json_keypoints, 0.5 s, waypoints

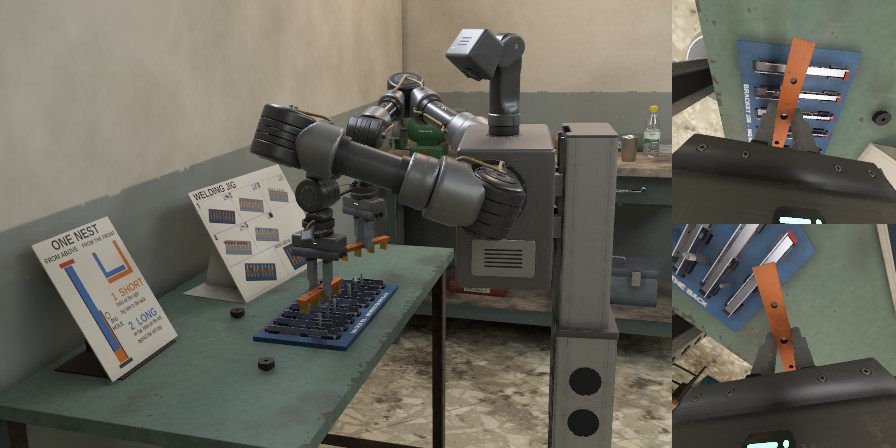R 401 -313 103, 0 0 -100, 80 -60 0, 22. L 429 56 103, 1 1 -100, 96 -27 0, 22. Base. Camera 31 1637 655, 21 -95 -24, -98 -21 -3
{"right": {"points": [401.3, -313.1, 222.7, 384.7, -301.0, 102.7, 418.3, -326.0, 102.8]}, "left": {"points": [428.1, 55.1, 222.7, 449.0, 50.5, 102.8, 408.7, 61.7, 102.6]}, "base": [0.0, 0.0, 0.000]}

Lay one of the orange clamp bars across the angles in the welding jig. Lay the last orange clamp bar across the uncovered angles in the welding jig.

{"right": {"points": [395.5, -173.8, 224.4, 386.1, -172.0, 104.4, 405.8, -175.2, 104.5]}, "left": {"points": [419.9, 33.6, 217.0, 430.4, 32.8, 97.0, 410.5, 35.3, 96.9]}}
